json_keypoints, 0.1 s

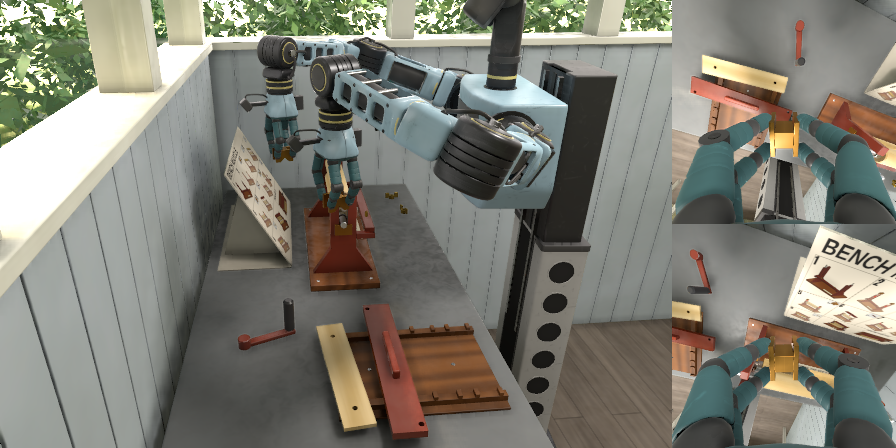R 531 -41 320, 0 1 -100, 39 -92 -1, 23, tips 19 -20 130, 19 20 131, -19 20 131, -19 -20 130. L 403 237 321, 0 0 -100, 44 -90 0, 23, tips 19 20 130, 19 -20 130, -19 -19 130, -19 20 130. Base. Camera 390 1146 705, 1 -90 -44, -100 -1 0
{"right": {"points": [531.6, -41.8, 440.3, 523.1, -21.1, 320.4, 539.8, -60.9, 320.1], "thumb": [18.6, -19.9, 129.7], "index": [18.6, 19.5, 130.5], "middle": [-18.6, 19.6, 130.7], "ring": [-18.6, -19.8, 130.4]}, "left": {"points": [403.1, 237.7, 440.9, 412.5, 217.7, 321.0, 393.6, 256.6, 320.8], "thumb": [18.7, 19.8, 129.9], "index": [18.6, -19.6, 130.4], "middle": [-18.6, -19.1, 130.2], "ring": [-18.6, 20.3, 130.4]}, "base": [0.0, 0.0, 0.000]}

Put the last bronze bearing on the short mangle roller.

{"right": {"points": [531.4, -41.7, 440.7, 525.8, -28.0, 320.8, 536.7, -54.2, 320.6], "thumb": [18.6, 2.2, 119.7], "index": [18.6, -16.5, 109.5], "middle": [-18.6, -17.3, 108.7], "ring": [-18.6, 16.2, 109.5]}, "left": {"points": [402.9, 237.8, 441.4, 409.1, 224.3, 321.5, 396.7, 249.8, 321.3], "thumb": [18.7, -2.4, 120.8], "index": [18.6, 17.2, 108.5], "middle": [-18.6, 16.7, 108.4], "ring": [-18.6, -15.7, 110.4]}, "base": [-21.5, -51.4, -0.103]}
